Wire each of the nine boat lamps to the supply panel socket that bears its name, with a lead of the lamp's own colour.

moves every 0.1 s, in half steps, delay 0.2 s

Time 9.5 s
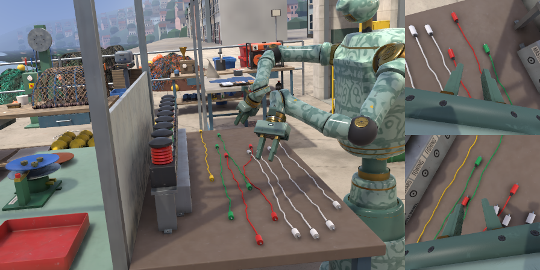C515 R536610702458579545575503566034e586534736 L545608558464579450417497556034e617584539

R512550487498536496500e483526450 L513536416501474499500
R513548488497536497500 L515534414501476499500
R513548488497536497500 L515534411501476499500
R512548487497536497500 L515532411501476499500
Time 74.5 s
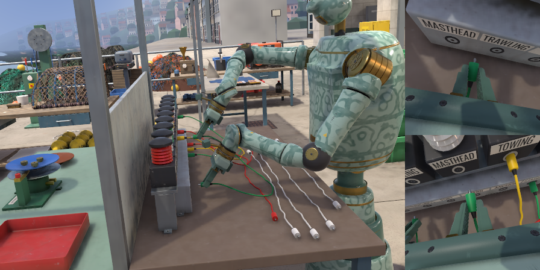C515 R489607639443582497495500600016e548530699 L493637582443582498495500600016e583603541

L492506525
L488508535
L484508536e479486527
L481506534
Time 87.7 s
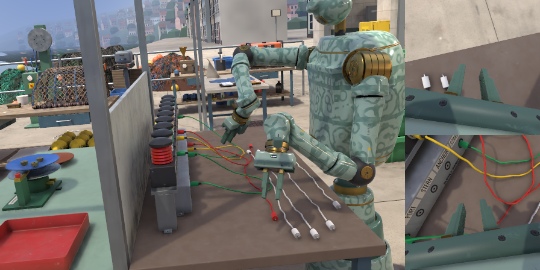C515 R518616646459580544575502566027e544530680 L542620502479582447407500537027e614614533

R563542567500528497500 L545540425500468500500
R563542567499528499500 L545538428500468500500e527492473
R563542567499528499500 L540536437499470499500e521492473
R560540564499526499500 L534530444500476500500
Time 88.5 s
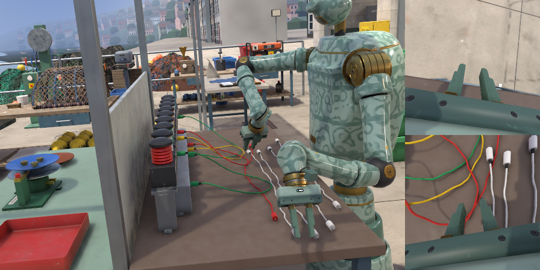C515 R545633673482582555595501530027e547543699 L558635476502582443400500496027e624612523

R512506511
hold
hold
hold
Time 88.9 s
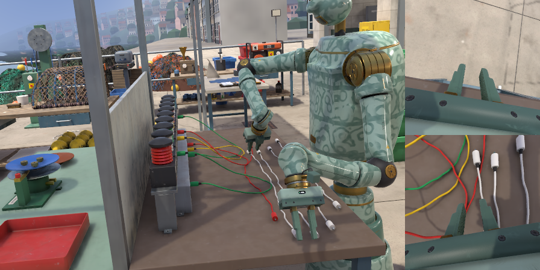C515 R549636678486582555597500524027e549546703 L559636475503582443400499495027e625612523

B500497500
B500487500
B500474501
B499462501
B499455501
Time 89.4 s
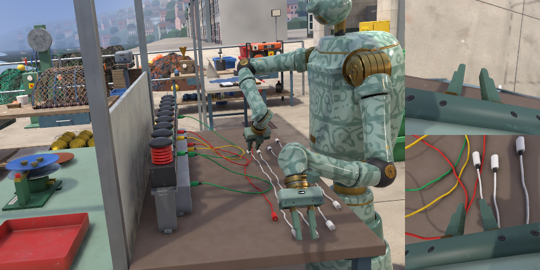C515 R549636679486582555597500524027e549546705 L559636476502582443400499495027e625612525

B499454500
B499458501
B500465501
B500476501
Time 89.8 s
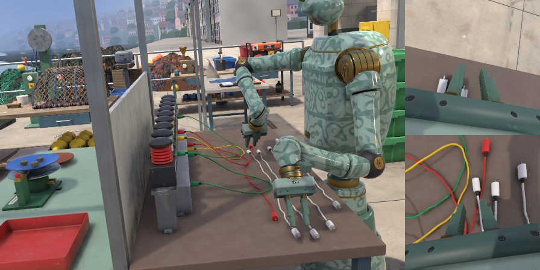C515 R548636695486582555597500525027e548546723 L559636493503582443400499494027e624612543

hold
hold
hold
hold
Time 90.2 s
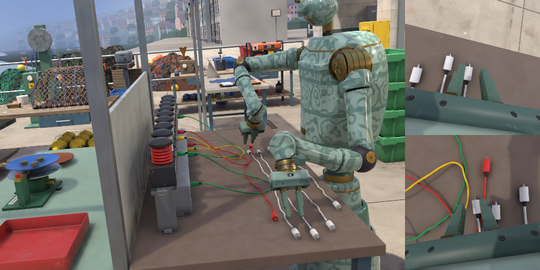C515 R547636709486583555597500525027e548546734 L558635506503582442400499494027e624612554

hold
hold
hold
hold
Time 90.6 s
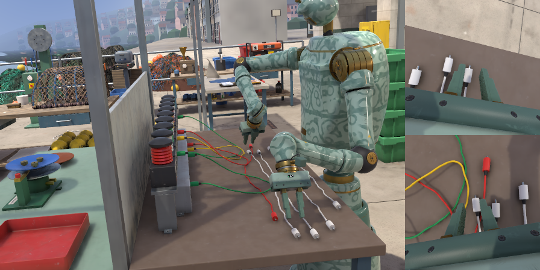C515 R547636708486582555597500525027e548546734 L558636505503582443400499494027e624612553

hold
hold
R501506501501502496500 L500510503
R501514501502502489497 L502522504
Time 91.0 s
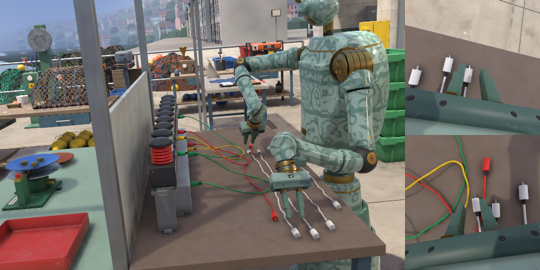C515 R547636708486582555597500525027e548546734 L558636505503582443400499494027e624612553

R501524501505504483500 L502536507
R503532503506506478500 L503546508500498500500
R503536503504506480500 L502544507
R501536501503504487500 L500536503e508496491
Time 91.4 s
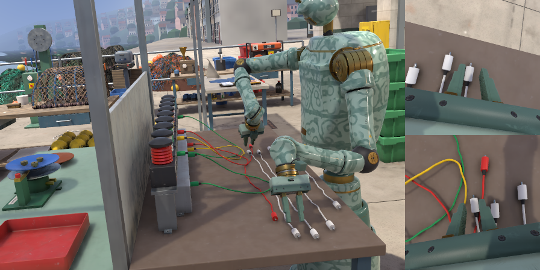C515 R547639708493582557597492523024e548548732 L559640506503582443400499494027e626612553

R501530501501502493500 L501524501e505496488
R503522500 L503512500
R501512499 L501504501500500500500
R500506500
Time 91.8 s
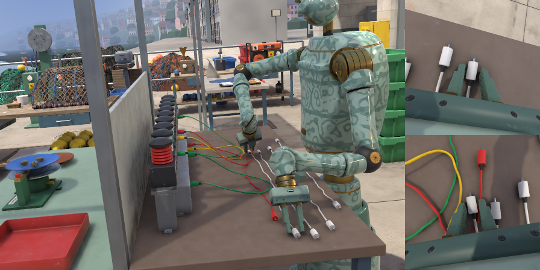C515 R548647709504580559596481519024e547554730 L559649507504582443400500493027e628611552

R493502499
R486500498
R484500497500500503500
R487500497500500506500
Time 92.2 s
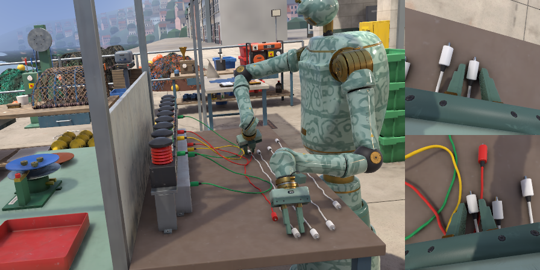C515 R547649709504581559596481519024e547555729 L559649507504582443400500493027e628612552

R491502498498500514500
R497502500494500522500
R501504501494500524500
R501504501496500520500
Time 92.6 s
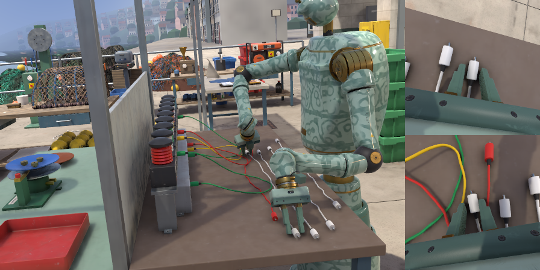C515 R544649708500581559597486519024e547555728 L559649507504582443400500493027e628612552

hold
hold
hold
R500498500500500500476 L500500500500500500473
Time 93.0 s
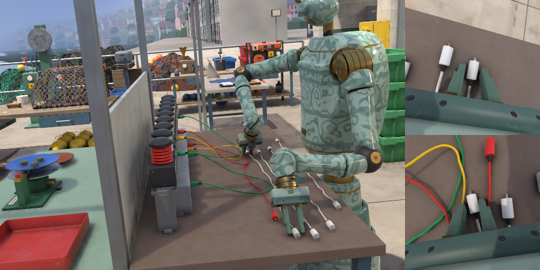C515 R545650708489582556598500520024e548556730 L559649507504582443400500493027e628612552

hold
hold
hold
hold
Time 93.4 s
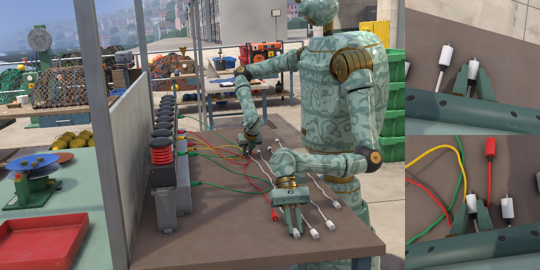C515 R544650708489582556598500520016e548556730 L559649507504582443400500493016e628612552

hold
R501490499500498500500 L500488503500502500500
R501476496500494500500 L499474507500504500500
R494460498500490500500 L494462519500508500500
R487448499501484501500 L488450535500512500500
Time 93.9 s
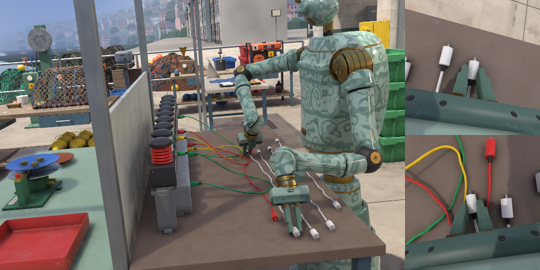C515 R544648708488582556598500521016e548555730 L559648507503582443400500494016e628612552

R478438504501476501500 L479442554500520500500e486508525
R469434510500470500500 L473440567500526500500e482508529
R461434516500466500500 L466442577500528500500e475510534
R457438521501464501500 L464444583499530499500e470510537
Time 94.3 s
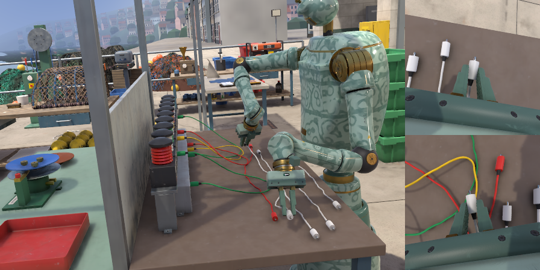C515 R541636708480582553594500535016e547546732 L555636516496582443400499507016e626613557

R454438518501464501500 L461448586499532499500e466508542
R454442518501464499500 L460452587500532500500e464506543
R450450520501464499500 L461458589501532499500e464504543
R446458524501464501500 L460466593501534499500e466502542
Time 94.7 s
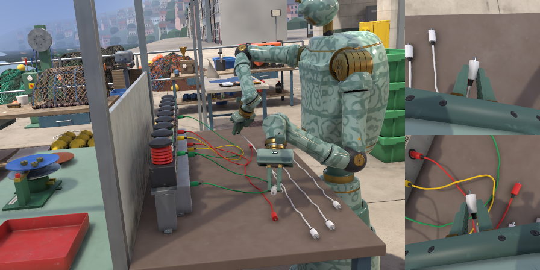C515 R531623712466582546581500559016e551531739 L547625535483582445404500529016e620615565

R439468526500464503500e541484553 L459474597501534501500e470502537
R435476528499462501500e546508562 L458482599501532501500e472500531
R434482529500462500500e549522562 L458488599500532500500e472496529
R431484530501462501500e547530558 L458490602500532500500e470494524
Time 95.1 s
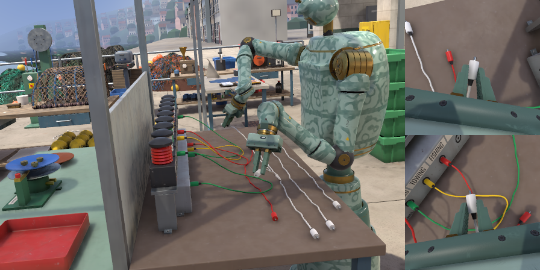C515 R519615717455582535561500579016e558523749 L538618555470582451415500552016e613616574

R431486530500464503500e545532548 L459492600501532501500
R430484531499464501500e541528542 L458492602503534500500
R432486531500462500500e532524531 L458490602503534500500e462490525
R431486530501462501500e522522520 L456490603501532501500e461482519
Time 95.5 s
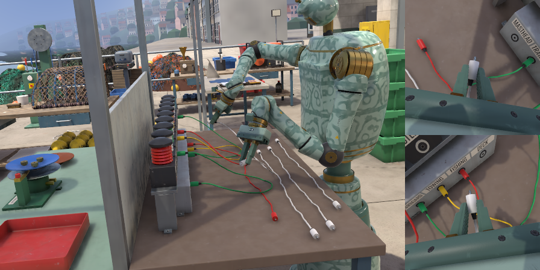C515 R504612724447582521537500593016e568529761 L529616577459582459430500571016e606615579

R431490524500464500500e506514505 L459490603501532501500e460480515
R430498518500468500500 L461492601500534500500e456482517
R433500510500472500500 L458490602501534499500e453478517
R439504502500478500500 L458492599503532500500
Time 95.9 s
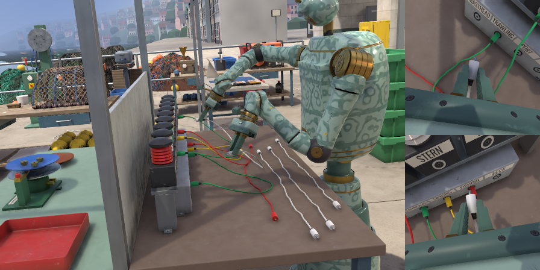C515 R488609730443582506510500599016e573533765 L519613600451582471449500586016e597612585

R456504498499484501500 L459500592503532500500
R471506496 L459512579501530501500
R486504495500496500500 L457530558501526501500
L452548535503522500500e461476460
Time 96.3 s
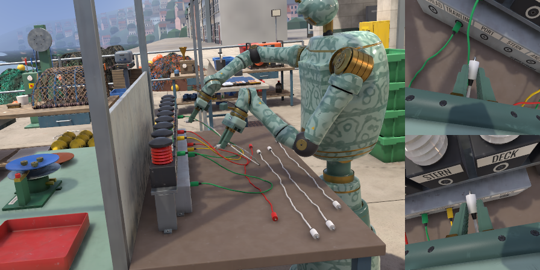C515 R477610731442582497495500600016e568534761 L510613621446582483471501596016e587606589

L451566516503518500500
L452574503501516501500
L454570497501514501500
L460560497503512500500
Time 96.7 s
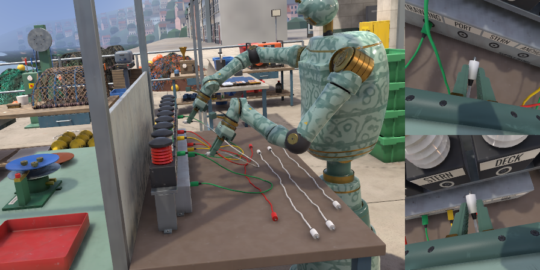C515 R475610731442582497494500600016e566535760 L500625628444582491486501599016e579601583

L473544497503508500500
L484530497501506501500
L493514496
hold
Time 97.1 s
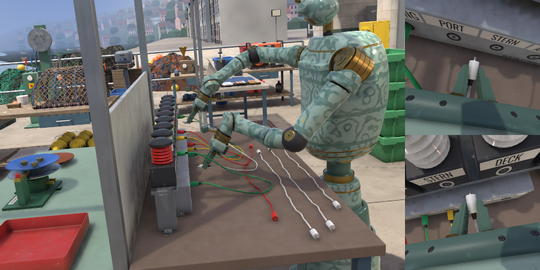C515 R475611731442582497494500600016e566535760 L492636628443582497494500600016e575598579

hold
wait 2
R500500492 L498500506
R498502485 L492502515
R496506472 L487506526
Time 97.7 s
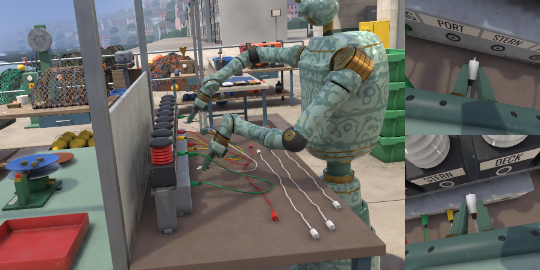C515 R475611731442582497494500600016e566535760 L492638627443582497495500600016e575598579

R491508462 L485508535
R486506461 L479508535
R484506464 L478506531
R483504474 L479504521
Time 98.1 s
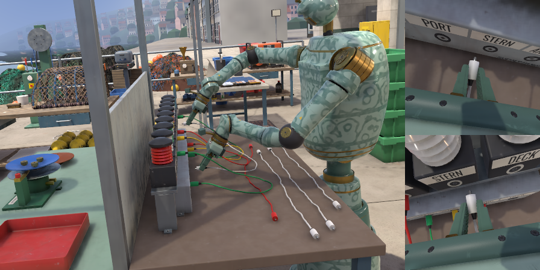C515 R474612725442582497494500600016e563535757 L489639633443582497495500600016e573596584

R482502487 L479500511
R480500496 L480498504
R481498497 L482498502
R480498498 L480500498
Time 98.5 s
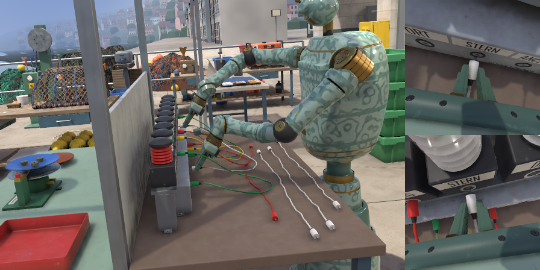C515 R470613720442582497495500600016e559536752 L484640637443582497495500600016e569592591

R473500500 L476500497
R470500500 L473500497
R466500499 L470500498
R466500499 L472500499
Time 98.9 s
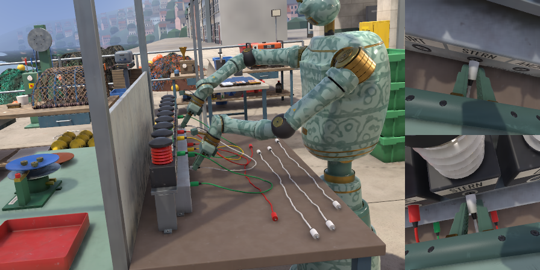C515 R468613719443582497495500600016e557537749 L482640638444583497495500600016e567589593

R472500499 L473500497
hold
hold
R482500500 L483502498e497498489
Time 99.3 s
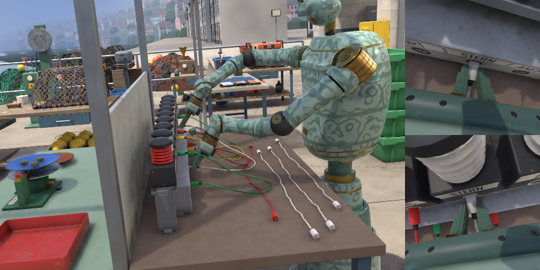C515 R467613719444583497495500600016e555538748 L481640638445583497494500600016e566588595

R494500500 L493502499
R501500501 L501502499
R507500501 L505502497
L505502497
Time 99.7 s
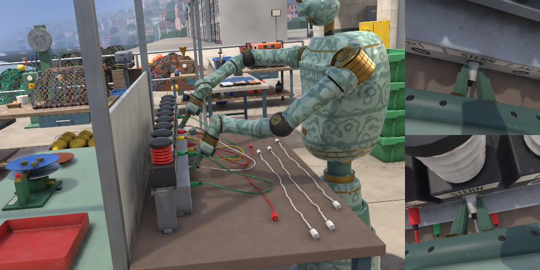C515 R467613719444582497494500600016e556537749 L481640638444583497494500600016e566588593

R506500500
hold
hold
R506500500500500500511 L505502497499500499511
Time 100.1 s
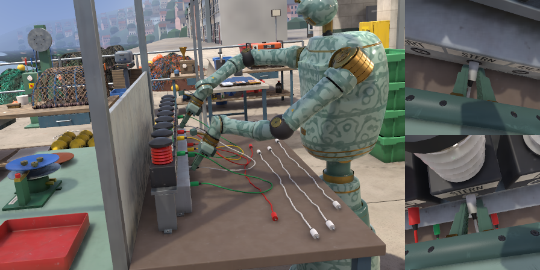C515 R467613719442581497494500600016e557537750 L481640638442582497495500600016e567590592

R504498501 L504500498
R507490501 L508492500501498499500
R511482499500502500500 L513480501
R523470501501506499500 L525464499500496500500
